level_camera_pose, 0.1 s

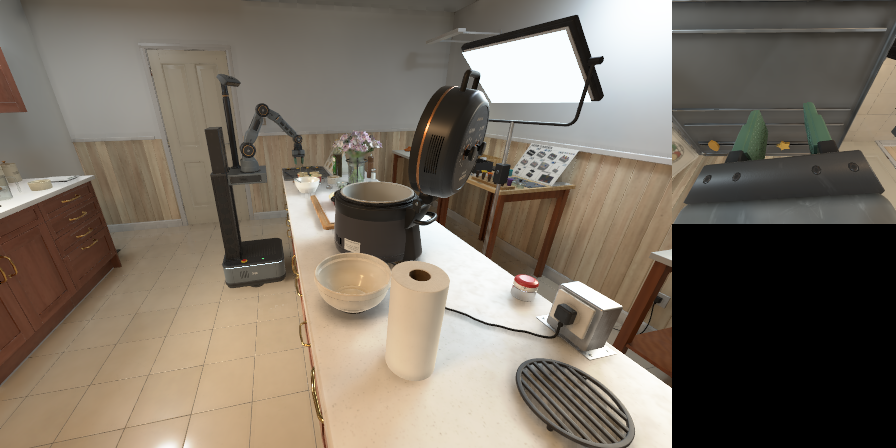R -316 452 2362, 0 100 0, -92 0 -38, 46. Base. Camera 545, 0 40 92, 100 1 0
R421613841500600500408500462046 B500500500

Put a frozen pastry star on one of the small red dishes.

R419616853500600500406500467046
